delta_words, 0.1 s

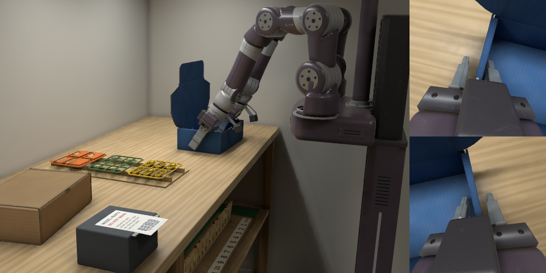R 73 419 1848, -41 85 34, 43 -15 89, 36. L -23 419 1615, -54 84 3, 29 15 95, 36. Base. Camera 447, 0 23 97, 100 -2 0

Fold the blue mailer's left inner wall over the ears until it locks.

R right 7 up 23 near 2 tipnear 2 cw 1 tipright 5 L right 6 up 22 near 5 tipnear 2 tipright 5
